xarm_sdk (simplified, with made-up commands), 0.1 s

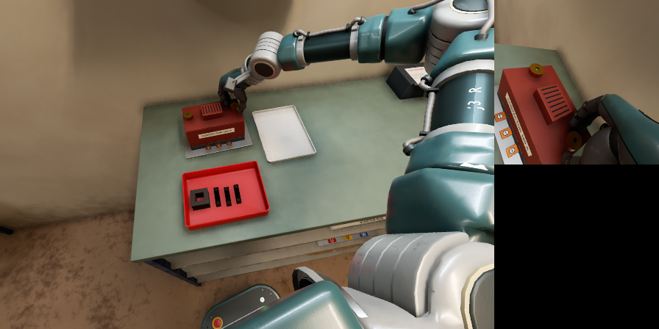R 607 -209 120, 0 0 -100, 92 39 0, 38, tips 15 20 124, 24 73 125, 6 73 125, -10 40 66, -22 39 59. Base. Head -24 57. Camera 118 -33 605, 49 -22 -84, -41 -91 0
arm.set_servo_cartesian([607.4, -209.1, 119.9, -179.8, 0.0, 112.7])
arm.set_gripper_position(335)
arm.move_thumb(15.1, 20.4, 124.4)
arm.move_index(23.8, 73.2, 125.3)
arm.move_middle(6.1, 73.3, 125.3)
arm.move_ring(-9.7, 40.4, 65.7)
arm.move_little(-21.6, 39.2, 59.1)
base.move(0.0, 0.0, 0.0)
head.move(-24.2, 57.3)

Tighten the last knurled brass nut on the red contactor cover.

arm.set_servo_cartesian([608.7, -210.5, 121.3, -180.0, 0.4, 117.9])
arm.set_gripper_position(332)
arm.move_thumb(15.2, 20.5, 124.4)
arm.move_index(23.7, 73.3, 125.3)
arm.move_middle(6.0, 72.6, 125.5)
arm.move_ring(-9.8, 40.4, 65.3)
arm.move_little(-21.3, 39.3, 59.1)
base.move(-0.1, -0.1, 0.0)
